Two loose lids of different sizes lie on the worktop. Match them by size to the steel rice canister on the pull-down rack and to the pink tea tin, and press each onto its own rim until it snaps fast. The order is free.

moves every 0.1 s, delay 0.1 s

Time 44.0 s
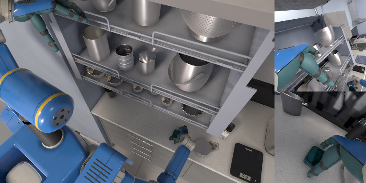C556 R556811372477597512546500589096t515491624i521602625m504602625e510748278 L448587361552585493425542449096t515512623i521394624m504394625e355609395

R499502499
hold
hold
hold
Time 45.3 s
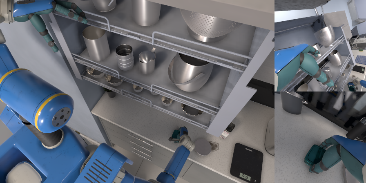C556 R556813372477597512546500589075t515503625i521593626m504593625e510748279 L448587361552585493425542449096t515512623i521394624m504394625e355609395

hold
hold
hold
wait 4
R499488500500501499500
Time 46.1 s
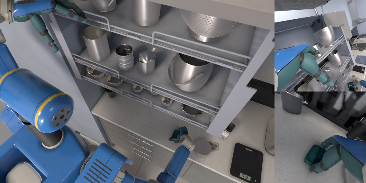C556 R556813372477597512546500589075t515503625i520592626m503593625e510748279 L448587361552585493425542449096t515512623i521394624m504394625e355609395

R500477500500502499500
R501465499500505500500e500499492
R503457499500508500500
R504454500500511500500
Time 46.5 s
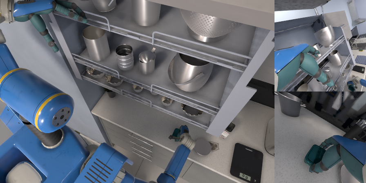C556 R556802372478597513551500586075t515503625i520592626m503593625e510748275 L448587361552585493425542449096t515512623i521394624m504394625e355609395

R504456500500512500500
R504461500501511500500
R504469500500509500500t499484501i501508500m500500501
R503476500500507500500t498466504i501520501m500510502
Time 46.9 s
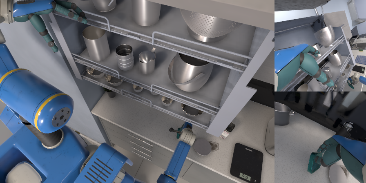C556 R559785372481597517564499577016t517541620i520566624m504577623e511747274 L448587360552585493425542449096t515512623i521394624m504394625e355609395

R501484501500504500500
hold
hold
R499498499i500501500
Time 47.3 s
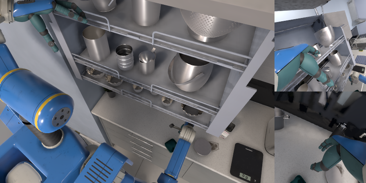C556 R559780372481597518568500573065t515507625i521586625m504587625e512747274 L448587361552585493425542449096t515512623i521394624m504394625e355609395

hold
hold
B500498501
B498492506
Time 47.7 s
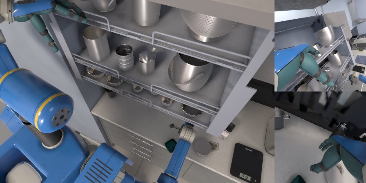C556 R560780372481597518568500573067t515506624i521587625m504587625e512746274 L448587361552585493425542449096t515512623i521394624m504394625e355609394

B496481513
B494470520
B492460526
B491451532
